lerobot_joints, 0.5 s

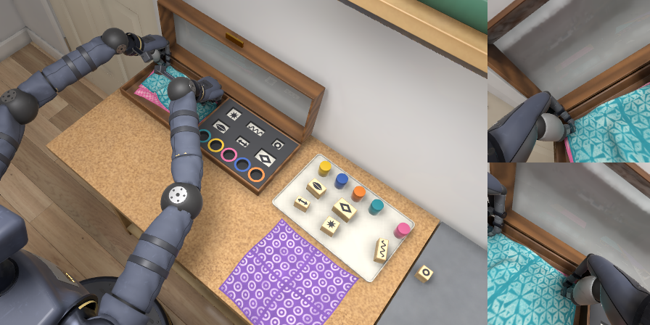R joints 96 -7 -92 36 -113 61 -123, 758 54 26, 8 12 -99, 99 -10 7, 0, tips 15 38 125, 17 52 126, 7 45 63, -10 43 56, -22 42 51. L joints 91 28 -82 45 80 -50 16, 802 246 31, 15 -13 -98, -98 7 -16, 0, tips 14 -41 125, 16 -52 126, 6 -44 66, -10 -43 57, -22 -42 52. Torso joints 461. Base. Camera 123 -504 1081, 43 27 -86, 57 -82 2
{"right_j1.pos": 95.6, "right_j2.pos": -6.6, "right_j3.pos": -92.2, "right_j4.pos": 35.7, "right_j5.pos": -113.1, "right_j6.pos": 61.5, "right_j7.pos": -123.0, "right_grip.pos": 0, "right_thumb_x.pos": 15.3, "right_thumb_y.pos": 38.4, "right_thumb_z.pos": 125.5, "right_index_x.pos": 17.1, "right_index_y.pos": 51.7, "right_index_z.pos": 125.7, "right_middle_x.pos": 6.5, "right_middle_y.pos": 44.9, "right_middle_z.pos": 62.6, "right_ring_x.pos": -10.0, "right_ring_y.pos": 43.1, "right_ring_z.pos": 55.9, "right_little_x.pos": -21.7, "right_little_y.pos": 41.6, "right_little_z.pos": 51.2, "left_j1.pos": 90.9, "left_j2.pos": 28.2, "left_j3.pos": -81.7, "left_j4.pos": 45.2, "left_j5.pos": 79.6, "left_j6.pos": -50.4, "left_j7.pos": 16.0, "left_grip.pos": 0, "left_thumb_x.pos": 13.7, "left_thumb_y.pos": -41.2, "left_thumb_z.pos": 125.0, "left_index_x.pos": 16.5, "left_index_y.pos": -52.1, "left_index_z.pos": 125.5, "left_middle_x.pos": 6.4, "left_middle_y.pos": -44.1, "left_middle_z.pos": 65.7, "left_ring_x.pos": -9.9, "left_ring_y.pos": -42.5, "left_ring_z.pos": 57.3, "left_little_x.pos": -22.1, "left_little_y.pos": -41.8, "left_little_z.pos": 51.7, "t1.pos": 461.4, "forward.pos": 0.0, "left.pos": 0.0, "turn_left.pos": 0.0}

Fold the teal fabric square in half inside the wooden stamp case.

{"right_j1.pos": 95.6, "right_j2.pos": -6.7, "right_j3.pos": -92.2, "right_j4.pos": 35.5, "right_j5.pos": -113.1, "right_j6.pos": 61.4, "right_j7.pos": -123.1, "right_grip.pos": 0, "right_thumb_x.pos": 16.8, "right_thumb_y.pos": 55.4, "right_thumb_z.pos": 119.5, "right_index_x.pos": 19.2, "right_index_y.pos": 36.6, "right_index_z.pos": 120.2, "right_middle_x.pos": 6.5, "right_middle_y.pos": 45.0, "right_middle_z.pos": 62.5, "right_ring_x.pos": -10.2, "right_ring_y.pos": 43.4, "right_ring_z.pos": 55.7, "right_little_x.pos": -21.0, "right_little_y.pos": 40.7, "right_little_z.pos": 51.9, "left_j1.pos": 90.9, "left_j2.pos": 28.1, "left_j3.pos": -81.7, "left_j4.pos": 45.1, "left_j5.pos": 79.7, "left_j6.pos": -50.3, "left_j7.pos": 16.0, "left_grip.pos": 15, "left_thumb_x.pos": 14.8, "left_thumb_y.pos": -26.0, "left_thumb_z.pos": 124.4, "left_index_x.pos": 14.8, "left_index_y.pos": -69.0, "left_index_z.pos": 125.1, "left_middle_x.pos": 6.5, "left_middle_y.pos": -44.3, "left_middle_z.pos": 73.4, "left_ring_x.pos": -9.8, "left_ring_y.pos": -41.2, "left_ring_z.pos": 64.3, "left_little_x.pos": -21.1, "left_little_y.pos": -38.8, "left_little_z.pos": 58.5, "t1.pos": 461.3, "forward.pos": 0.0, "left.pos": 0.0, "turn_left.pos": 0.0}
